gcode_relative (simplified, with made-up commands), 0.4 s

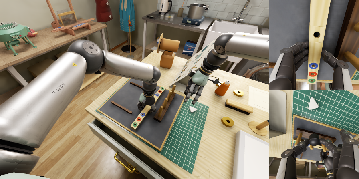R 642 -234 175, 1 21 -98, -100 4 0, 25, tips 0 -22 144, 23 78 145, 0 21 146, -23 79 145. L 573 -3 37, 0 0 -100, -45 -89 0, 31, tips 0 27 145, 23 -22 147, 0 -22 147, -23 -22 147. Base. Head 8 46. Camera 137 10 672, 68 10 -72, 14 -99 0

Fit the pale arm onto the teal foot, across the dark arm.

T1 G91 G1 X0.0 Y0.0 Z0.0 A0.0 B0.0 C0.0 S10.3
T2 G91 G1 X0.3 Y0.7 Z22.2 A0.0 B0.1 C0.2 S14.2
T2 M100 (thumb) 0.0 -21.2 -11.7
T2 M100 (index) 0.0 11.9 -3.9
T2 M100 (middle) 0.0 11.5 -4.4
T2 M100 (ring) 0.0 11.9 -3.9
